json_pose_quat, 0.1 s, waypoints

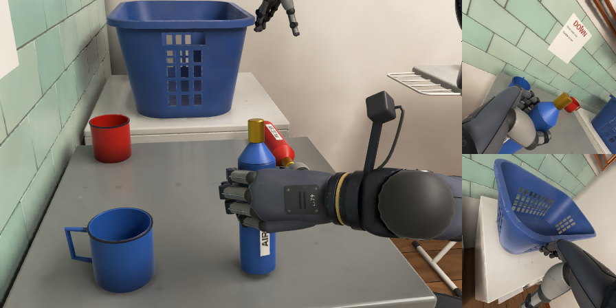R 587 72 241, 0 0 -100, 100 0 0, 96, tips 15 -12 123, 21 106 124, 4 106 125, -13 107 122, -28 104 102. L 251 659 142, 77 -56 -29, -59 -81 0, 45, tips 14 -15 124, 21 -74 125, 4 -75 125, -13 -75 122, -28 -73 109. Camera -52 1119 413, 55 -73 -40, -80 -60 1
{"right": {"position": [0.587, 0.072, 0.241], "rotation": [0.000, 0.707, 0.707, -0.001], "gripper": 0.096, "thumb": [0.015, -0.012, 0.123], "index": [0.021, 0.106, 0.124], "middle": [0.004, 0.106, 0.125], "ring": [-0.013, 0.107, 0.122], "little": [-0.028, 0.104, 0.102]}, "left": {"position": [0.251, 0.659, 0.142], "rotation": [0.183, 0.765, -0.248, 0.565], "gripper": 0.045, "thumb": [0.014, -0.015, 0.124], "index": [0.021, -0.074, 0.125], "middle": [0.004, -0.075, 0.125], "ring": [-0.013, -0.075, 0.122], "little": [-0.028, -0.073, 0.109]}}

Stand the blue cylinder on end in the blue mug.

{"right": {"position": [0.586, 0.071, 0.242]}, "left": {"position": [0.249, 0.688, 0.190], "rotation": [0.169, 0.723, -0.191, 0.641], "gripper": 0.030, "thumb": [0.015, -0.048, 0.116], "index": [0.020, -0.056, 0.121], "middle": [0.004, -0.065, 0.123], "ring": [-0.012, -0.071, 0.121], "little": [-0.028, -0.071, 0.109]}}
